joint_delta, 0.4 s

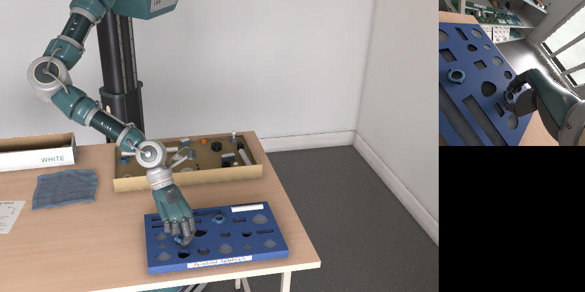R joints 0 53 -27 83 18 -37 59, 462 -424 782, 1 1 -100, 91 -42 0, 23, tips 15 28 124, 23 65 126, 6 66 125, -10 42 56, -22 41 51. Torso joints 841. Base. Camera 1059 -1209 1600, -46 74 -49, 85 52 0

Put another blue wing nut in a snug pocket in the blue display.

R503498498494501503498485t501510498i499495499m500496499r500500500l501499500 B500500500
